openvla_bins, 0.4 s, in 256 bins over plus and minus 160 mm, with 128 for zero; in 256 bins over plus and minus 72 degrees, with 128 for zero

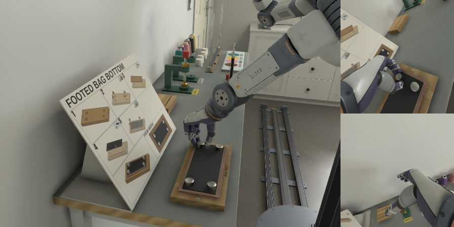R 118 -547 1282, -54 78 -32, -71 -21 67, 96, tips 15 -12 123, 21 106 124, 4 106 125, -13 107 122, -28 104 102. L 93 89 917, -2 90 43, 63 34 -69, 25, tips 15 -27 124, 24 -67 125, 7 -67 126, -10 -40 66, -22 -40 58. Base. Camera 515, 2 -90 -43

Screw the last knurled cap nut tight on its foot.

128 128 128 128 128 128 255 128 128 128 128 128 128 128 128 128 128 128 128 128 128 128 128 128 128 129 102 116 65 128 128 128 128 128 128 128 128 128 128 128 128 128 128 128 128 128 128
